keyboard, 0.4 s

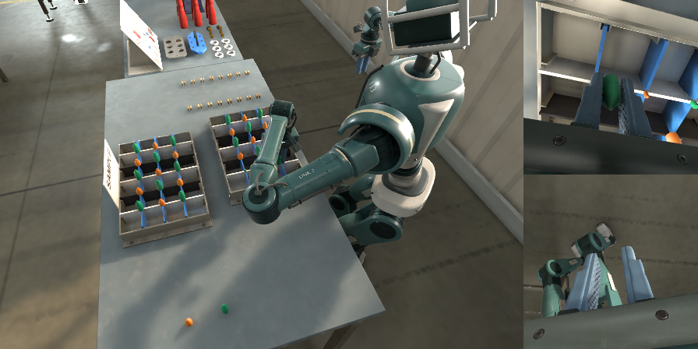R 411 727 1184, 0 100 0, 82 0 57, 24. L 57 801 741, 0 100 0, -96 0 -29, 17. Base. Camera 898, 0 76 65, 100 0 0

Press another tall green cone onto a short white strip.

L> d9 f7 w18 x17
